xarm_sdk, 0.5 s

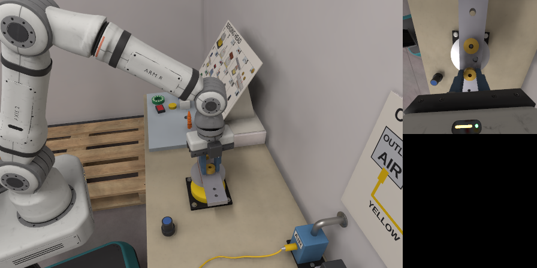R 508 -202 118, 0 0 -100, 99 -13 0, 27. Camera 267 -688 673, 32 71 -63, 91 -42 -2
arm.set_servo_cartesian([507.7, -202.3, 118.5, -180.0, 0.1, 82.3])
arm.set_gripper_position(206)

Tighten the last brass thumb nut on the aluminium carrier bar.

arm.set_servo_cartesian([507.6, -202.2, 118.1, -180.0, 0.1, 18.4])
arm.set_gripper_position(3)
